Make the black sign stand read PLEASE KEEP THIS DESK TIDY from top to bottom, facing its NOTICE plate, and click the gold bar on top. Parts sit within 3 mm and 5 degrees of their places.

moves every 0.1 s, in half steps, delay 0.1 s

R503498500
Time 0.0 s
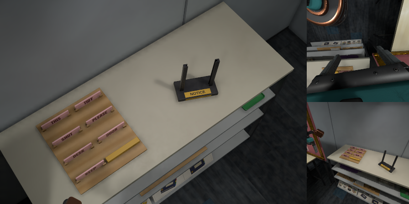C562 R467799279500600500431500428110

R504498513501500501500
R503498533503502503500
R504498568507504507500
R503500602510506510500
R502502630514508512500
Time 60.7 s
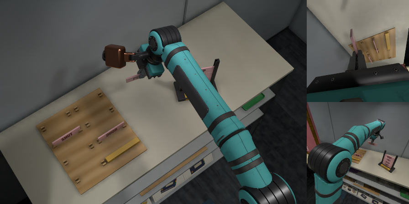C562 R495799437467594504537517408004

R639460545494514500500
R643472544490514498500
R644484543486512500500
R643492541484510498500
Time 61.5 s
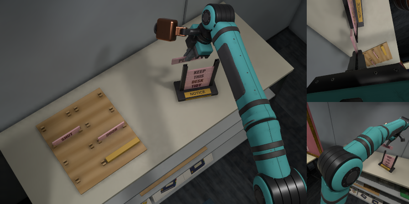C562 R536793452467594497525506403004

R573514519490506498500
R552520511
R530520505
R516518502
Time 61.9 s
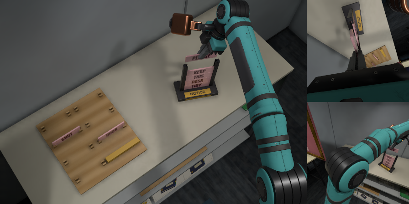C562 R547795455468594493522500402004

R506512500
hold
R500500497
hold
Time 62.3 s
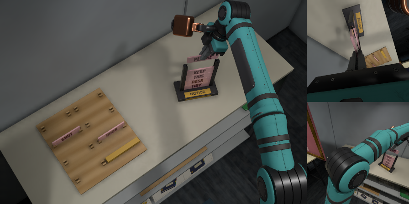C562 R548798456468594493522500402004

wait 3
R499496496
hold
hold
R499508496
R502518496
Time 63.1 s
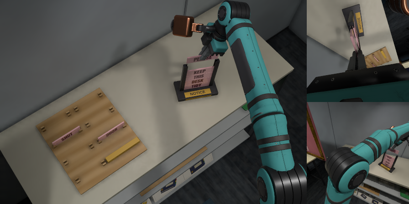C562 R548798456468595493522500402004

R502524496
R502524496
R500526497
R500532497
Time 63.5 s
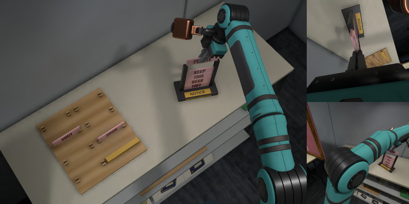C562 R548802455468594493522500402004

R500542497
R500548497
R500542497
R500532497500500500540
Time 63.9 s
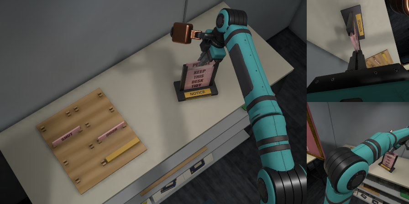C562 R548808456468594493522500402004

R500518497500500500540
R500508497500500500536
hold
hold
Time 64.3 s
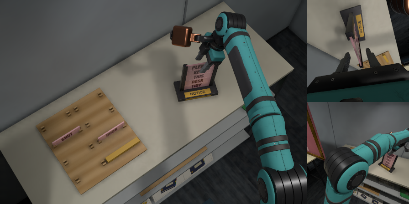C562 R548812456468594493522500402048

hold
R500474497
R499452496
R492428488503498500500
R479418478
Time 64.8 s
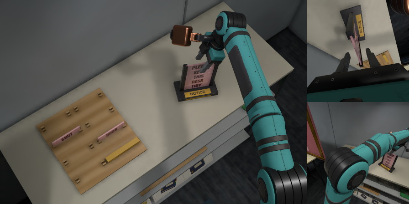C562 R548810456468594493522500402048

R452426455508496500500
R427440431513494499500
R405460411517490498500
R393474401520488498500
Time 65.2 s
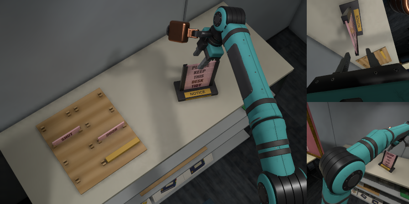C562 R543799451468595495523503403048

R387490395520488498500
R384500395518488499500
R386514393516486499500
R389528393510484499500
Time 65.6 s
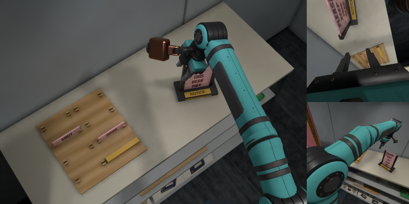C562 R527797436470595503529512405048

R391544396504482499500
R394556396501482499500
R397570399496480498500
R401580401493480498500
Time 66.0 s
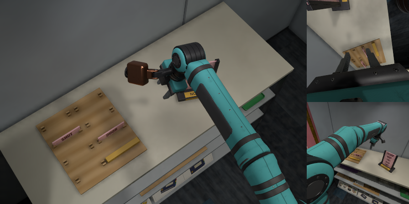C562 R510802420471595504538516409048

R408590405490480498500
R412598410487480498500
R415604413484478498500
R418608415483478497500
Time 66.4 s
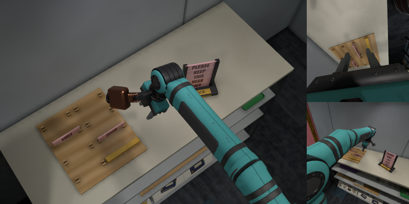C562 R496815406472596498547512413048

R423608418483480497500
R429604424484482498500
R438592434487486498500
R449580446490488498500
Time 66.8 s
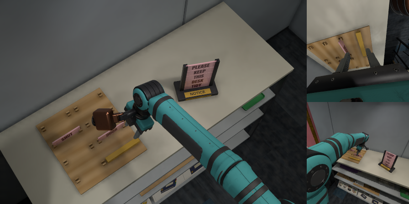C562 R484831393475596487556504417048

R464558462
R478540474
R489522486
R495508491499500501500
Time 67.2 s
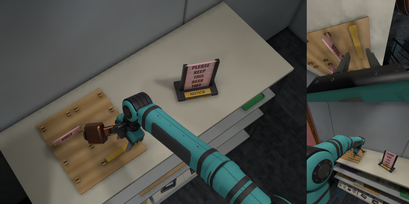C562 R478842386477596482560500420048

R499502496
hold
hold
hold
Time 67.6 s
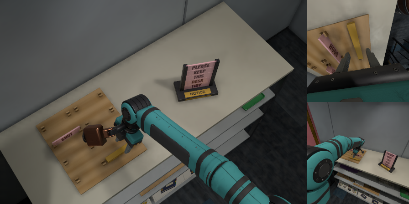C562 R477844385476595482560500420048

hold
hold
R503498500
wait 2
R501514499
R501532499
R500548500
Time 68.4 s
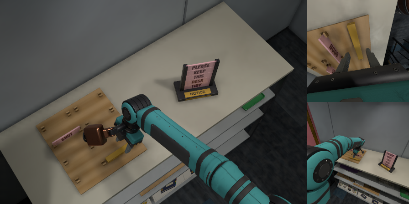C562 R477844386476595482560500420048

R500554500
R500546500
R501536499
R501522499
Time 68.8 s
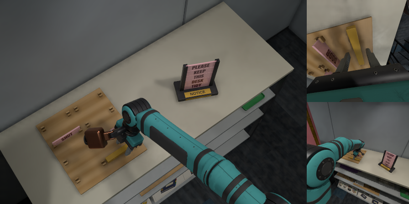C562 R477852386476595482560500420048

hold
hold
R501498499500500500460
R501498499500500500460
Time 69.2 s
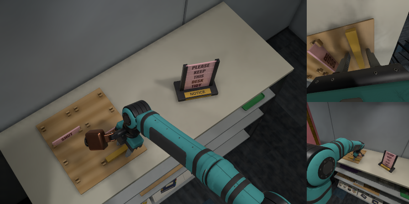C562 R477855386476595482560500420048

R501498499500500500460
R501498499500500500479
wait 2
R501478499
R501456499
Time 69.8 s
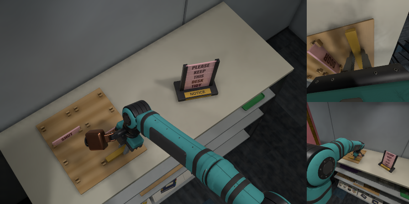C562 R477855386476595482560500420020

R504428502501502501500
R508410506
R517400515504504502500
R525396523506506500500
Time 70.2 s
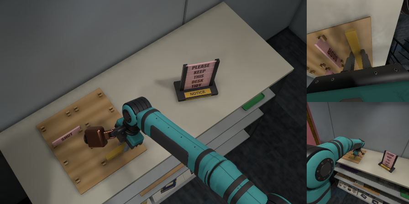C562 R477847386476595482560500420020

R539394535508510500500
R551390548510512502500
R566390561514516503500
R576392572515518505500
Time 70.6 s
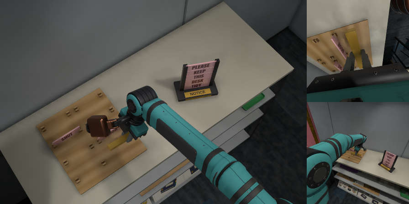C562 R482832391475596486557503418020

R582398579517520503500
R588402582516520502500
R591408585514520503500
R596414588513520502500
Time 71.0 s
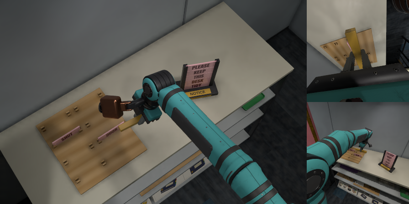C562 R493816402471596496548511413020

R599422591510520502500
R600430592506520500500
R605442594501518501500
R606452595499518501500
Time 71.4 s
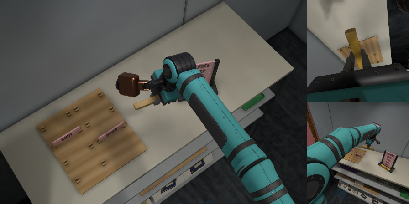C562 R507804416470595504539516409020

R610464597494516500500
R613472597492514500500
R613484597487512498500
R612492595484510498500
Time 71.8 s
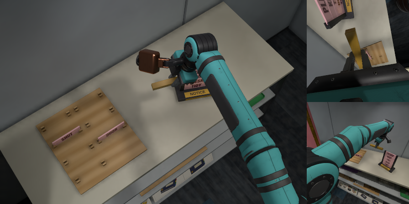C562 R523798431470595504531514406020

R606498592484510498500
R599500585484510498500
R588504573486510500500
R575508562486508500500
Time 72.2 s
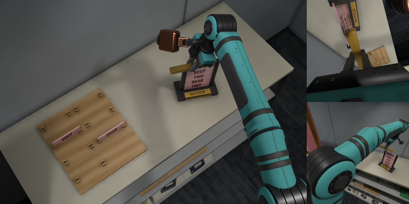C562 R539797446470595498526506404020

R557514546
R540520531
R522520518
R511518506
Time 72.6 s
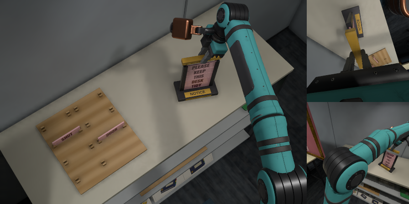C562 R549799455470595493522500403020

hold
hold
hold
hold
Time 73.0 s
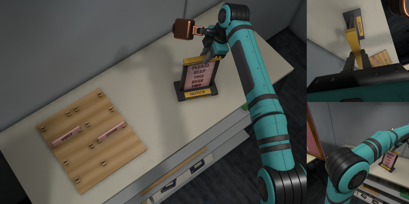C562 R550802456470595493522500403020

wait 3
R499496496
hold
hold
R497508497
R496518496
R496524496
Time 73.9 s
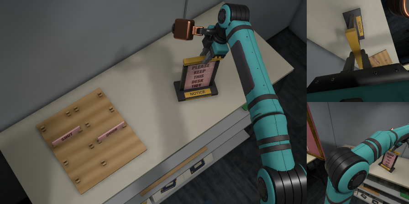C562 R550802456470595493522500403020

R499524496
R500522497
R500520497
R500520497
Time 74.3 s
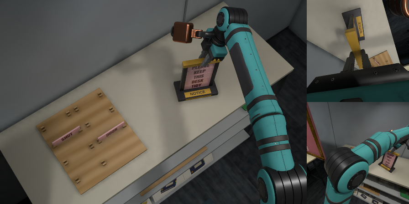C562 R550806456470595493522500403020

R500520497
R500522497
R500526497
hold
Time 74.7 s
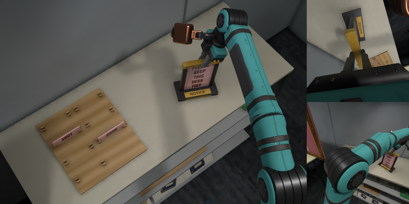C562 R550807456470595494522500402020

hold
R499514496
R499502496
R499496496
R499492496
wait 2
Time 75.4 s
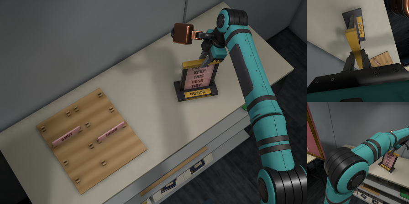C562 R550808456470595494522501402020

hold
R499494496
R499496496499500499528
hold
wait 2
